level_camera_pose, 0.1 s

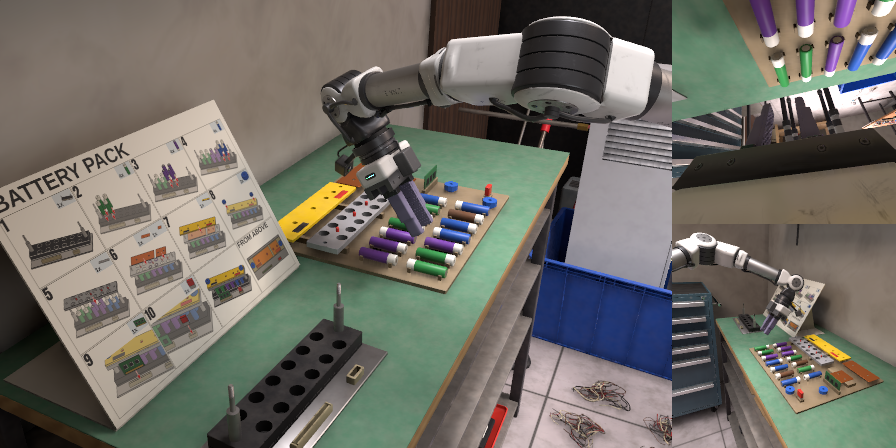R 131 460 910, 51 82 -26, 46 -1 89, 31. Base. Camera 557, 0 45 89, 100 0 0
R533615477551582474546499589031 B500500500

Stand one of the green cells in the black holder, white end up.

R533617477550583474546500589031
